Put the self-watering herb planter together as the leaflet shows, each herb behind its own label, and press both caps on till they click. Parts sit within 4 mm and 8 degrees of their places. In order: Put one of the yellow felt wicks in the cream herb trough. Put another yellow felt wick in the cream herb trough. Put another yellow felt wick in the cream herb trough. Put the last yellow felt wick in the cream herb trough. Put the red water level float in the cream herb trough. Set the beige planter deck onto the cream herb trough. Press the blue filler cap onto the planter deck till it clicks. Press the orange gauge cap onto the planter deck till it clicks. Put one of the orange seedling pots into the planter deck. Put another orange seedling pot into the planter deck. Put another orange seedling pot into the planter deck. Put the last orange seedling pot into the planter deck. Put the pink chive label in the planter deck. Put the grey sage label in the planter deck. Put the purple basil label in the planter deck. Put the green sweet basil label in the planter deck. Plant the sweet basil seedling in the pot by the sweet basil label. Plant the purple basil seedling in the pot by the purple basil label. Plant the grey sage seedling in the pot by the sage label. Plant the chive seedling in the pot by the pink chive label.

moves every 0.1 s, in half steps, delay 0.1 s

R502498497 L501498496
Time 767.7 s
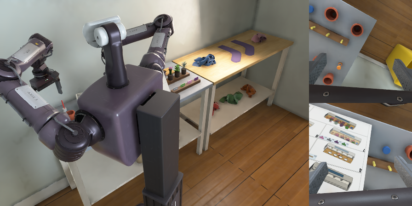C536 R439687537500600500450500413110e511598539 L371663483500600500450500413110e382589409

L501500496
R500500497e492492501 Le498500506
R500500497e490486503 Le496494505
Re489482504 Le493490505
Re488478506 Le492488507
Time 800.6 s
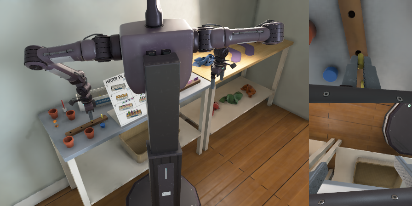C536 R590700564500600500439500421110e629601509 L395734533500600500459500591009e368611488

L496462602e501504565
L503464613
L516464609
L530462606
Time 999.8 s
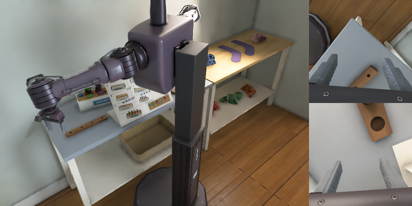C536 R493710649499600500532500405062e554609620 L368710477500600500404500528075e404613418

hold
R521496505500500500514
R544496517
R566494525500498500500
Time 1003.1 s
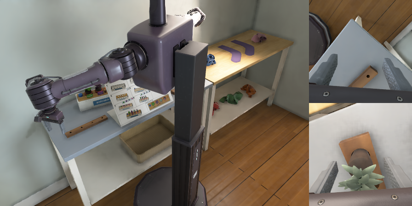C536 R551733673501600500540500408076e561613617 L368710476500600500404500528075e404613418

R500498497502500501496
hold
R502498497500500500500
hold
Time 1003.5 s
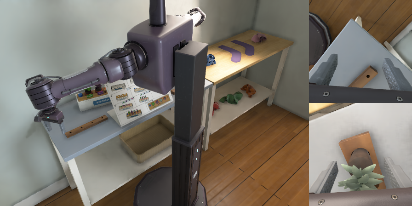C536 R550733673500600501540500409075e561613616 L367710477500600500404500528075e404613418

R501498498500500500496
hold
R500498497500500500496
hold
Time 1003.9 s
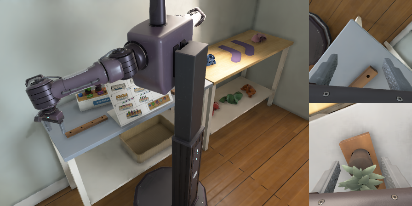C536 R551733673500600500540500408068e561613616 L367710477500600500404500528075e404613418

R500496497500500500496
hold
R500498497500500500496
hold
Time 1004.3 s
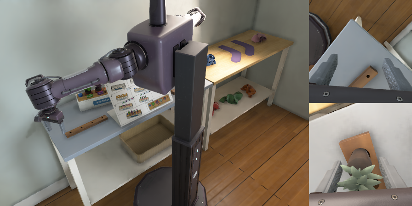C536 R551733673500600500540500409061e561613617 L367710477500600500404500528075e404613418

R502498497500500500496
hold
R502496497502500501506
hold
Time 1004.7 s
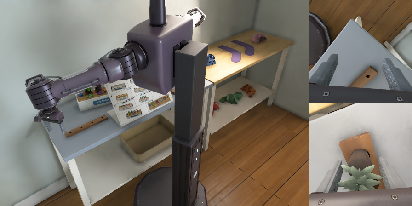C536 R551733673500600500540500409059e561613617 L367710477500600500404500528075e404613418

R500498497
R500494497
R500478497
R497458498
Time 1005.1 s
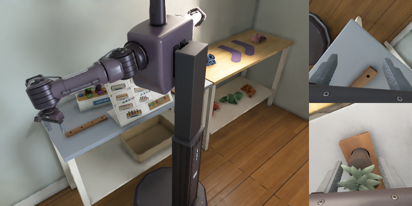C536 R551733673500600500540500409059e561613616 L367710477500600500404500528075e404613418

R478440489
R454430482
R425430474
R403436467
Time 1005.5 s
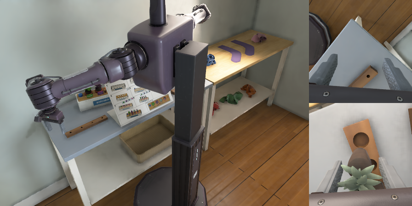C536 R543720671500600501540501408059e567608614 L368710477500600500404500528075e404613418

R390444465
R385454465
R384468463
R383482461
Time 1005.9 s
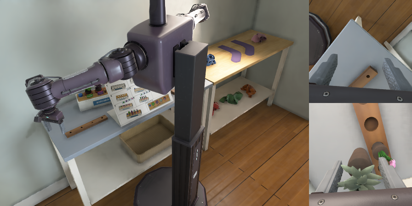C536 R519708664500600501540501409059e566607614 L367710477500600500404500528075e404613418

R383486458
R382486452
R386486443e429510523
R391486436500498500500e430504519
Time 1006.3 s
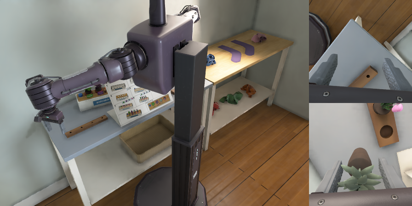C536 R493706654500600501540501408059e555610619 L367710477500600500404500528075e404613418

R394486432
R399486428
R399486428
R398488427
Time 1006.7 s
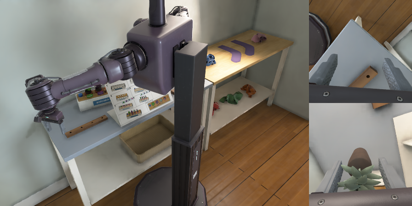C536 R469703640500600501541501409059e539611623 L367710476500600500404500528075e404613418

R396488425e398488498
R396488428e385474492
R396488428e382472482
R399498425e382476472
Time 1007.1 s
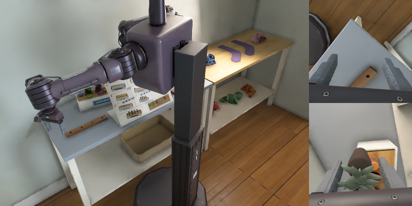C536 R445701624500600501541500409059e518609623 L367710476500600500404500528075e404613418

R398508429e383490461
R403516433e390506451
R415522439
R430526450
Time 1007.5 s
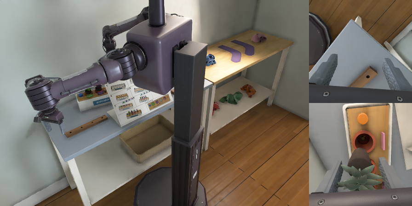C536 R423703609501600501541500409059e494607614 L367710476500600500404500528075e404613418

R453526466499500502500
R475524480
R493514493
hold
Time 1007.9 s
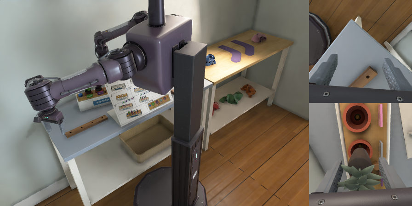C536 R413709602500600500541500409059e482611606 L367710476500600500404500528075e404613418

hold
R503498500
R503500500
R504504501
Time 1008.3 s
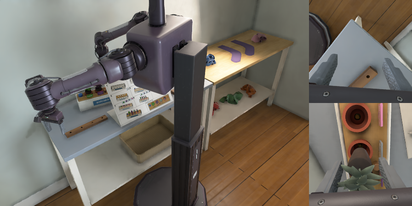C536 R413709602500600500541500409059e482612606 L367710476500600500404500528075e404613418

R506510502502500501500
R506524502
R506538499
R506546499
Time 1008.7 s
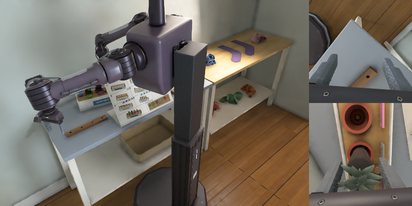C536 R413713602500600501541501409059e482613605 L367710476500600500404500528075e404613418

R503542500
R503532500
R502518501
R504506501
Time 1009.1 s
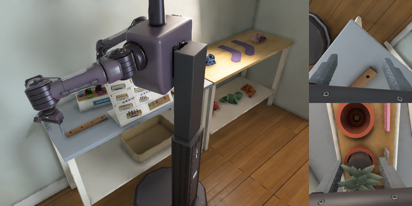C536 R413722602500600501541501409059e480618603 L367710476500600500404500528075e404613418

hold
hold
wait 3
R506500502
hold
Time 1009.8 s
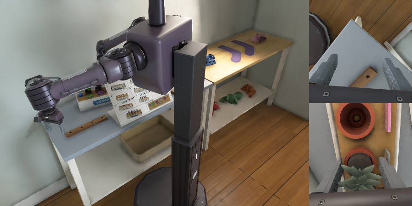C536 R413723602500600501541501409059e480619603 L367710476500600500404500528075e404613418

R506498502
hold
hold
hold
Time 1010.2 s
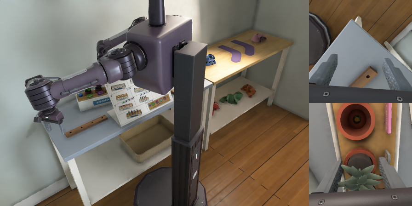C536 R414723602500600501541501409059e481619603 L367710476500600500404500528075e404613418

R503498500500500500510
R503498500500500500505
hold
hold
hold
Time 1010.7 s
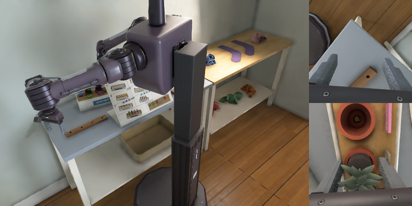C536 R414723602500600501541501409063e480619603 L367710476500600500404500528075e404613418

hold
R504498501
R504490501
R504480501
R504482501
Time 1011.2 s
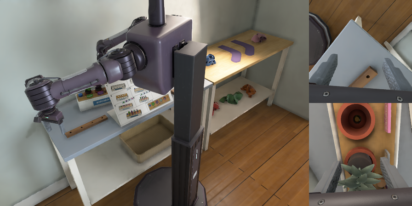C536 R414721603500600501541501409064e481619603 L367710476500600500404500528075e404613418

hold
hold
R503482500499500502512
R504460501
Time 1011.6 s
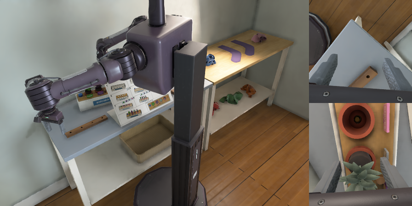C536 R414719603500600501541501409064e481618604 L367710476500600500404500528075e404613418

R508436503
R520424507e513456519
R554446521
R591476541
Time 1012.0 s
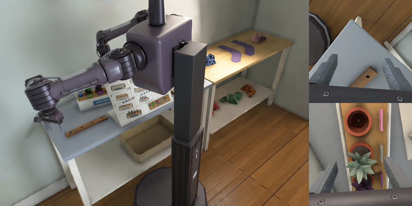C536 R416706604499600501541501409076e485610608 L367710476500600500404500528075e404613418

R610496552
R613502552498500499500
R613506549
R611506548e593492525
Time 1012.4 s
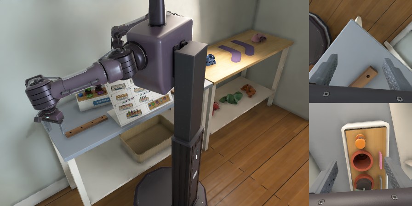C536 R440705615499600500541501409076e506608620 L367710476500600500404500528075e404613418

R611506548
R610504549500502500500
R612504550
R612504550
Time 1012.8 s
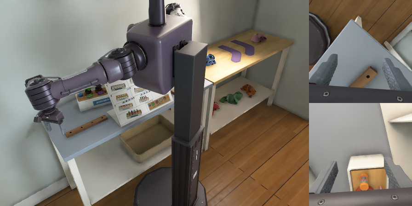C536 R464706625499600500540500409076e529606624 L367710476500600500404500528075e404613418

R612504550
R611506548
R609506546
R609504546
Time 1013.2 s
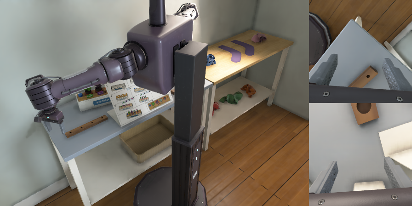C536 R489708636499600500540500409076e552607620 L367710476500600500404500528075e404613418

R608504548
R607504547
R594504540
R577504533
